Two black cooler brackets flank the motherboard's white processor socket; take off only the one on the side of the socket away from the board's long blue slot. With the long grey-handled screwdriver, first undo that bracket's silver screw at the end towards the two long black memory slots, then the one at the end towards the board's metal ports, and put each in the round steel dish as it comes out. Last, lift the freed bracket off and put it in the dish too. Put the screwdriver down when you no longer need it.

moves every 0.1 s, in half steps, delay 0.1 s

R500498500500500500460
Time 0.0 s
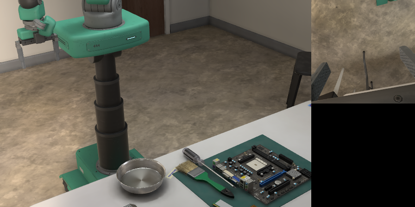C528 R395648609500600500585500552110e399536647

R514504497499500499460
R535512492493500496460
R561522486490500493463
R580530480486500492500
R593536476483500489500
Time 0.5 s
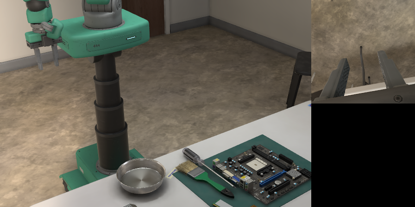C528 R404652606504600495585499552046e402537646

R597536474481498488500
R599538476481498488500
R600536474481500488500
R600534474481500488500
R601536476481498488500
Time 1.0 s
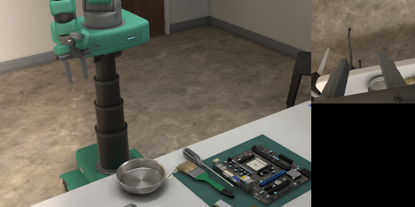C528 R430662600513597480585499552046e412544641

R600536474480498489500
R599536473479500488500
R600536474480500486500
R599536476481498488500
R600534477481498488500
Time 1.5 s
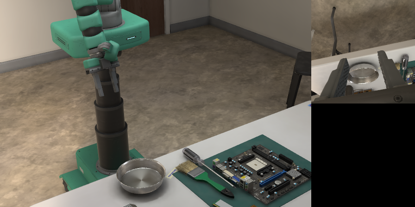C528 R456673593522591465585500553046e427555633

R600536477481498488500
R600536477481500488500
R599534476481500488500
R597534477480498486500
R597534477481498488500
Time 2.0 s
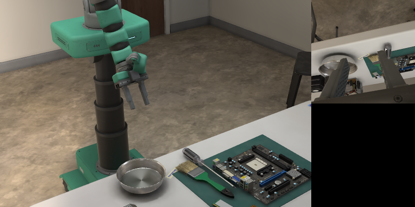C528 R483683586531582452584500554046e445569625

R589530480483500489500
R577528483484500490500
R561520486486498492500
R545512491489498495500
R527506495493500496500
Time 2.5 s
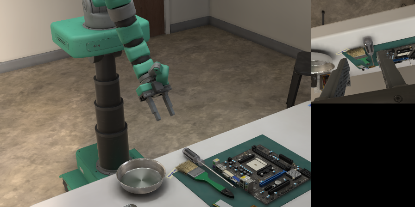C528 R503691581537573442584500554046e461584621

R513500496
hold
hold
hold
hold
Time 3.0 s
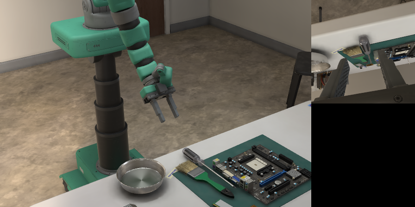C528 R505692580538571441584500554046e464587621

hold
R499494501
hold
hold
hold
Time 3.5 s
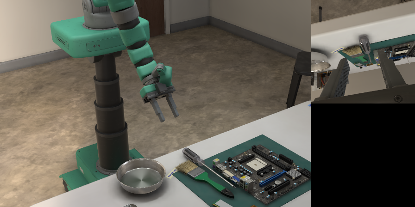C528 R505691581538571440584500554046e463587621

R504504493494500497500
R511510486486500492500
R515518479480500486500
R517520474474500483500
R519524471471500481500
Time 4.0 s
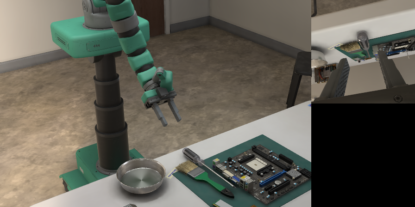C528 R508694577543561433584500554046e463594619

R522522471470500479500
R519524474470500482500
R521524476470500482500
R521524473470500479500
R521524473470500479500
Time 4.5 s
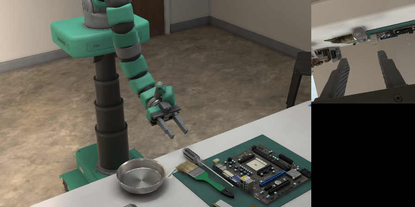C528 R513701568551534421584500554046e467617617

R521522473470502482500
R521520470471502484500
R522520468476500485500
R523514467481500488500
R521510473487500490500
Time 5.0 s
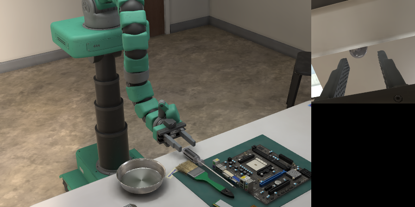C528 R519708559554507416584500554046e477642618

R517506480490500493500
R507504490
R503498497
R500496500499502499500
hold
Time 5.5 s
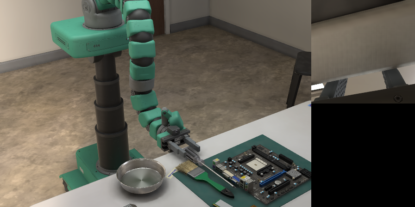C528 R522709555554499416584500554046e482650619

R500498503500500500500
hold
hold
hold
R500500500
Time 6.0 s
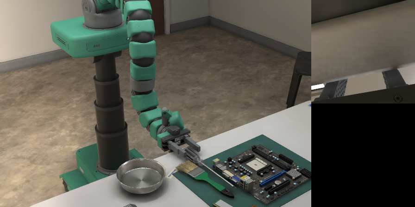C528 R522709555554499416584500554046e482651620

R500504500
R499508501
R499508501
R499506501
R499506501
